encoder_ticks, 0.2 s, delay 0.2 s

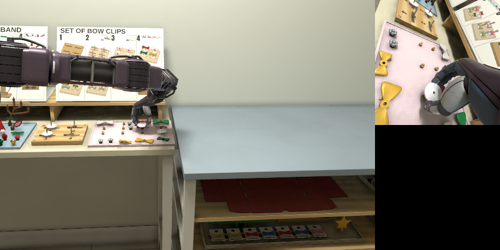R joints 76 46 -95 52 130 -66 -87, 555 -271 47, 0 0 -100, 19 98 0, 32, tips 13 16 105, 20 61 106, 5 61 105, -8 35 51, -18 33 47. Torso joints 613. Base. Camera -618 -817 578, 88 28 -38, 31 -95 3
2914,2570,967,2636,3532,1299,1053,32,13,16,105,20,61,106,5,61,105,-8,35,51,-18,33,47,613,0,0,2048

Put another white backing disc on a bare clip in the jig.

2931,2606,946,2820,3476,1414,1224,17,13,21,104,20,60,105,5,59,104,-8,35,51,-18,33,47,613,0,0,2048
